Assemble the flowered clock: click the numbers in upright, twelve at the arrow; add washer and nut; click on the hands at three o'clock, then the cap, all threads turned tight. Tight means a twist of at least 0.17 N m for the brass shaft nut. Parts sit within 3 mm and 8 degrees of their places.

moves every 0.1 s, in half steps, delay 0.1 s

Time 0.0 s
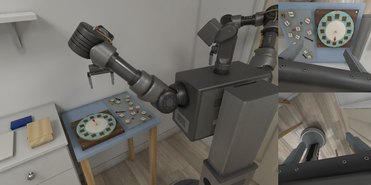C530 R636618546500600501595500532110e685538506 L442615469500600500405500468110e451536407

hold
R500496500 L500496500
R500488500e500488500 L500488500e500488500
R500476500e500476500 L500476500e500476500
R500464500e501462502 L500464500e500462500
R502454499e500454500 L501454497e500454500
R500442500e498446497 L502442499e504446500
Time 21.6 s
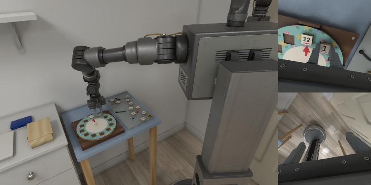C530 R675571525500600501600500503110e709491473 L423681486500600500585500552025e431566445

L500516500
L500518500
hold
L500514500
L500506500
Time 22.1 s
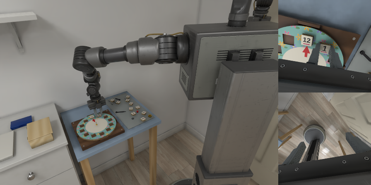C530 R676571525500600501600500503110e709491473 L423682486499600501585500552025e432566445

L502502499
L502500499
hold
hold
L502500499499500498511
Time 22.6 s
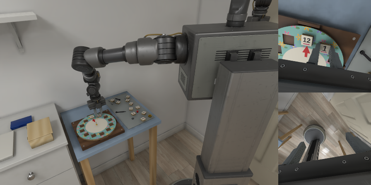C530 R675571525500600501600500503110e709491473 L423682486500600500585500552025e431566445

hold
hold
hold
L499496498
L500480500
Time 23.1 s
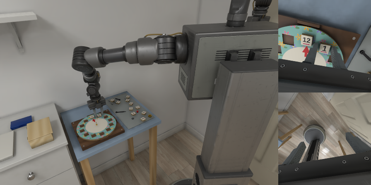C530 R675571525500600501600500503110e709491473 L423682486500600500585500552036e431566445

L503462501
L521452504
L544454505
L575470510500498500500
L601486516
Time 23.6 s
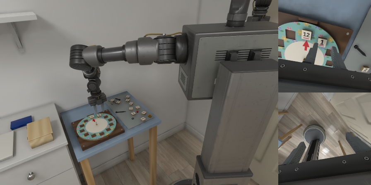C530 R675571525500600501600500503110e709491473 L427674486500600500585500552036e430562441

L624498519498496501500
L635502519498496501500
L641510521500496500500e518518563
L639518517499496498500
L628528519
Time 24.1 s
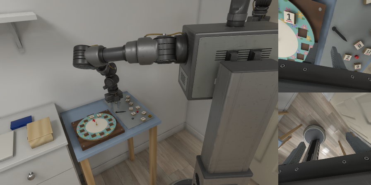C530 R675571525500600501600500503110e709491473 L455673491499600500584501555036e432565449

L615536515500496500500
L588536512
L561532506
L532520503
L512508500
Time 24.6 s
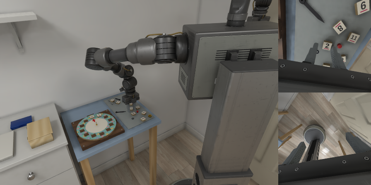C530 R675571525500600500600500503110e709491473 L480680494499600500582501557036e440574465

hold
hold
L500500500
L500506500
L500516500
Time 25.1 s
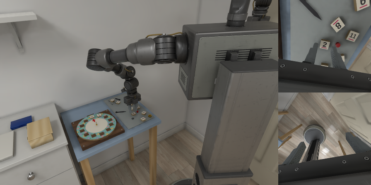C530 R675571525500600501600500503110e709491473 L482681494500600500582500557036e441575467

L499522498
L497522499
L498516501
L500512500
L500508500
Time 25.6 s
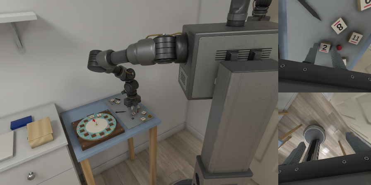C530 R675571525500600501600500503110e709491473 L482685494500600500582500557036e442577467

hold
hold
L502500499
L502500499500500500464
hold
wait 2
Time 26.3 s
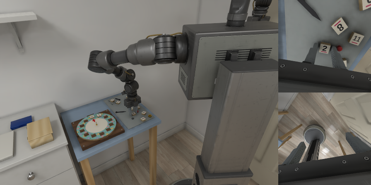C530 R675571525500600501600500503110e709491473 L482687494500600500582500557031e442578467

hold
hold
L500488500
L500468500
L490450499
L475440493
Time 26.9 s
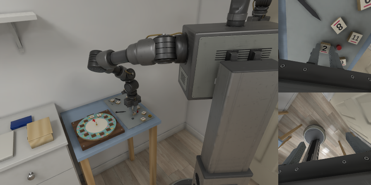C530 R675571525500600500600500503110e709491473 L482684494500600500582500557025e442577467

L452440488499502498500
L428446483
L408462476500504500500
L396480474
L388494474500504500500
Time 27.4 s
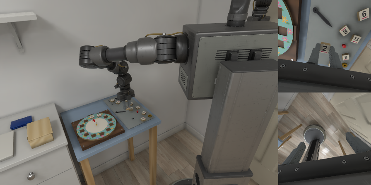C530 R675571525500600500600500503110e709491473 L469671491500600500583500556025e434567455

L388502474500504500500
L394510475
L402524478501504502500
L416534481
L438536485
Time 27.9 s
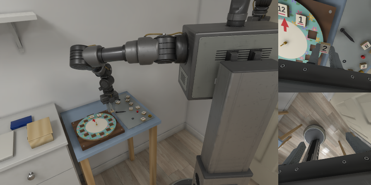C530 R675571525500600501600500503110e709491473 L443672485500600500585500553025e430563441

L463526491
L485512497
hold
hold
hold
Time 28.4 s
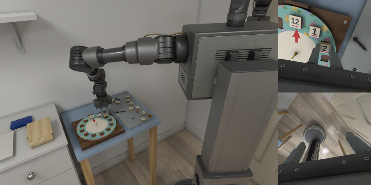C530 R675571525500600501600500503110e709491473 L435678483500600500585500553025e430564440

hold
L502506499500502500500
L502510499e501500511
L502512499
L501510502
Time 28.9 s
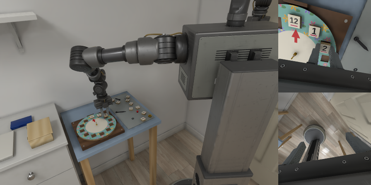C530 R675571525500600501600500503110e709491473 L435679483500600500586500552025e430564441

L502510499
L501510497
L499512498
L500516500
L500516500
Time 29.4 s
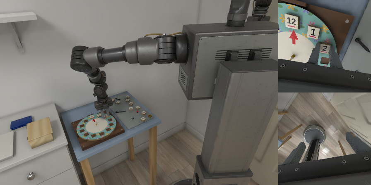C530 R675571525500600501600500503110e709491473 L435682483500600500586500552025e431565442

L500520500
hold
hold
L500510500
L502502499
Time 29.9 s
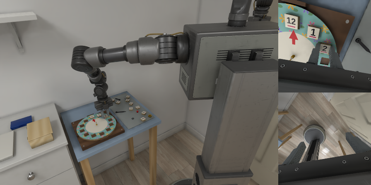C530 R676571525500600501600500503110e709491473 L435682483499600501585500552025e431566443

L502500499
hold
hold
hold
hold
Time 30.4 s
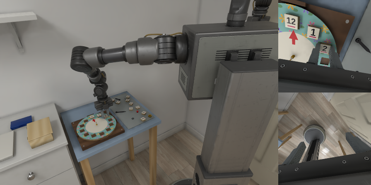C530 R675571525500600501600500503110e709491473 L435682483499600501586500552025e431565442

L500500500499500498511
hold
hold
hold
L502488499
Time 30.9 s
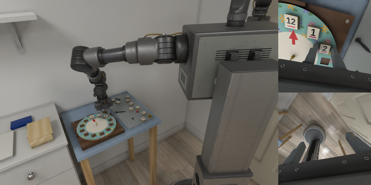C530 R675571525500600501600500503110e709491473 L435682483500600500586500552036e431565442

L500470500
L509456500
L526450497
L554460494500498500500
L579478494500496500500
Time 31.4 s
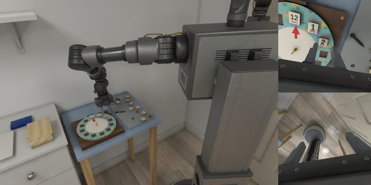C530 R675571525500600501600500503110e709491473 L438674483500600500586500552036e430562439

L602494493498496501500
L615502492497494499500
L621500493499494498500
L621500491500494500500e515520558
L622504488500496500500
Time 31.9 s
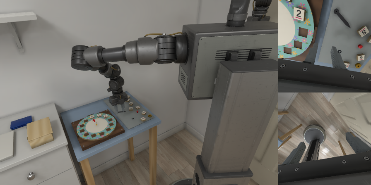C530 R675571525500600500600500503110e709491473 L464672481500600500583500556036e431564443

L623512490500496500500
L619524490499494498500
L611534492
L591538494500496500500
L569536495500498500500
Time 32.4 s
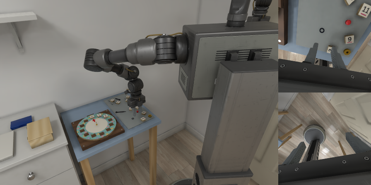C530 R675571525500600501600500503110e709491473 L492677479500600500581500559036e439574463

L539526496500498500500
L517512497
hold
hold
L500500500
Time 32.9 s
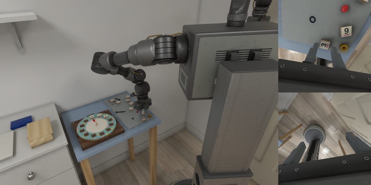C530 R675571525500600501600500503110e709491473 L499681478500600500580500560036e445581471

L500502500
L500510500500502500500
L498520501500504500500
L498522501e503506501
L498520501e504504502
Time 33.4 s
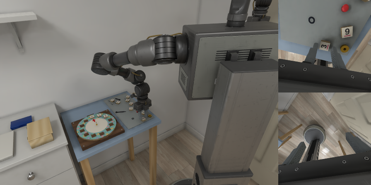C530 R675571525500600501600500503110e709491473 L499684478500600500581500558036e445582470

L500514500
L499510498
L500504500
L500502500500500500464
hold
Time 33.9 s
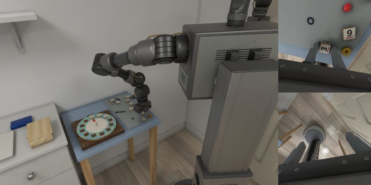C530 R675571525500600500600500503110e709491473 L499686478500600500581500558036e446583471

hold
hold
L500498500
L500480500
L497458499500502500500
L488442500500512500500
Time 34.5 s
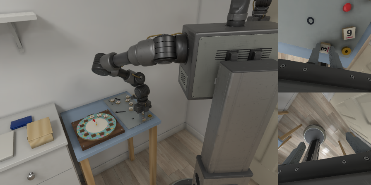C530 R675571525500600500600500503110e709491473 L499686478500600500581500558025e446583471

L473440497500524500500
L452444497500540500500
L434452497500556500500
L421472495500568500500
L414488494500574500500
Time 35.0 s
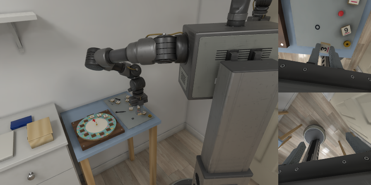C530 R675571525500600500600500503110e709491473 L490672478500600500593500536025e439572463

L411498493500576500500
L411500493500576500500
L411500493500578500500
L412500495500578500500
L410500496500578500500
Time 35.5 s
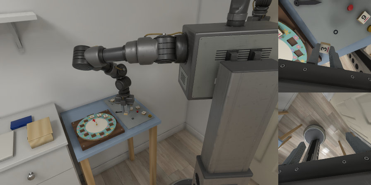C530 R675571525500600501600500503110e709491473 L469671476500600500597500475025e431565445

L412504495500576500500
L416516495501572502500
L425530494501566502500
L444536495500550500500
L462532499500536500500
